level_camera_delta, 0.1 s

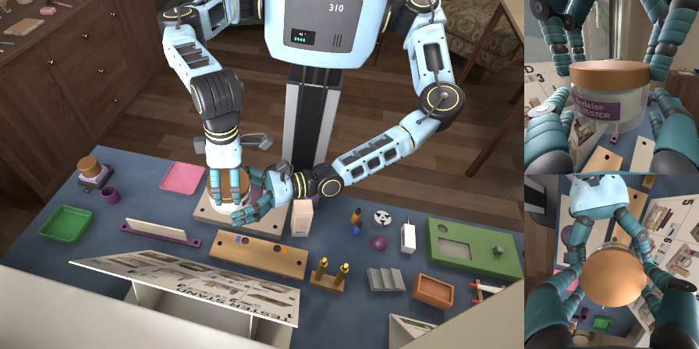R -73 512 402, 0 100 0, 4 0 -100, 76, tips 19 -44 131, 19 48 131, -19 49 132, -19 -45 131. L -67 570 403, -98 0 -19, -19 -1 98, 112, tips 18 64 131, 19 -65 131, -19 -63 131, -19 63 131. Base. Camera 792, 0 77 63, 100 0 0

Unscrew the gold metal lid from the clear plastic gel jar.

R500500500500510500485t499532495i504449487m504450489r504549486 L500500500t500500500i500500500m500500500r500500500 B500500500
